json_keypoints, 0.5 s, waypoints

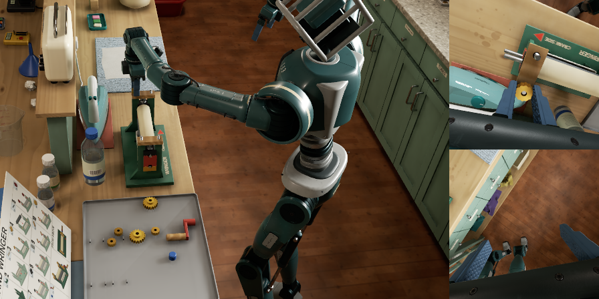R 356 -289 1193, 26 1 -96, 0 -100 -1, 110. L 610 144 1063, 0 0 -100, -73 68 0, 24. Base. Camera -415 1521 2286, 33 -68 -65, -86 -50 9
{"right": {"points": [324.2, -290.1, 1308.9, 355.8, -223.8, 1193.8, 355.9, -353.8, 1192.4]}, "left": {"points": [610.8, 143.7, 1182.7, 594.1, 159.3, 1062.8, 626.7, 129.0, 1062.6]}, "base": [0.0, 0.0, 0.000]}

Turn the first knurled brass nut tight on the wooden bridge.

{"right": {"points": [325.2, -289.7, 1308.6, 356.7, -223.4, 1193.5, 356.8, -353.4, 1192.1]}, "left": {"points": [612.7, 145.4, 1183.6, 612.5, 164.0, 1063.7, 613.2, 128.1, 1063.5]}, "base": [-0.1, -0.1, 0.000]}
